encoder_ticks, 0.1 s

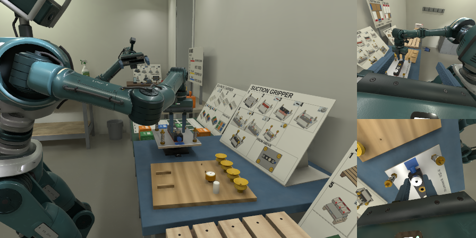R joints 71 35 -67 90 -106 102 167, 506 -174 109, 0 0 -100, -90 44 0, 34. L joints 51 38 -19 98 -55 85 -53, 434 125 350, -15 -96 -22, -97 18 -14, 110. Torso joints 405. Base. Camera 106 -963 386, 44 86 -26, 89 -45 1
2855,2441,1291,3073,842,3206,3946,34,2632,2483,1835,3164,1427,3020,1448,110,405,0,0,2048

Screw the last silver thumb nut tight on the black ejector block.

2860,2442,1285,3073,847,3204,3872,41,2632,2483,1835,3164,1427,3020,1447,110,405,0,0,2048
